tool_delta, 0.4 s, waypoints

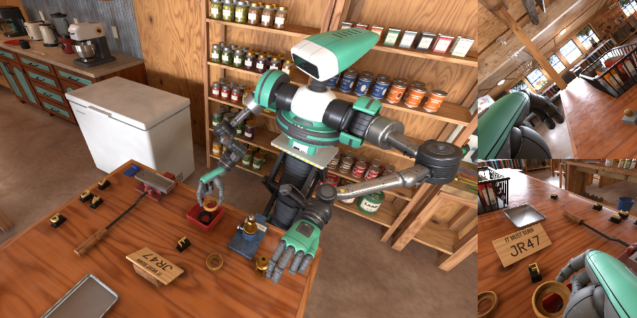R -67 672 577, 7 81 -59, -99 0 -12, 33, tips 15 13 124, 15 78 125, 6 45 63, -10 43 55, -22 42 51. L 123 552 271, -34 81 -47, 49 58 65, 46, tips 15 -16 124, 24 -77 125, 6 -77 125, -10 -40 66, -22 -39 59. Base. Camera 794, 4 62 78, 100 -6 0

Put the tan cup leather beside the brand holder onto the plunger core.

R540378486523500469485t500509499i501492499m500499501r500500500l500500500 L500500500500500500499t500500500i500500500r500500500
